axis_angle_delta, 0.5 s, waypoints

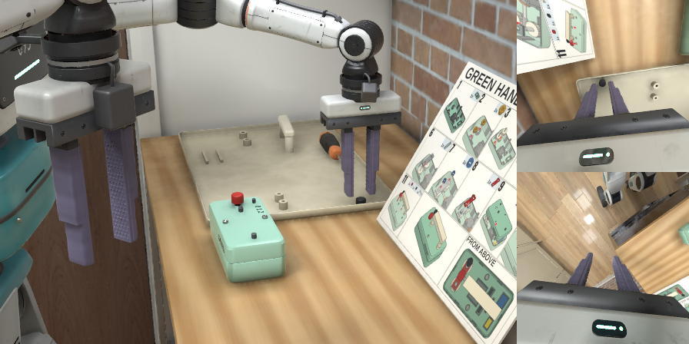R 323 -330 236, 0 0 -100, 52 85 0, 49. L 608 285 38, 0 0 -100, -97 -25 0, 28. Base. Camera 529 -1031 574, -7 93 -36, 100 6 -3

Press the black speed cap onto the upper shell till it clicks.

right position: 0.0 0.0 0.0
left position: 0.1 -0.2 -1.4; rotation: 0.01 -1.00 -0.09 0.1; gripper: 0.0
base: 0.0 0.0 0.0
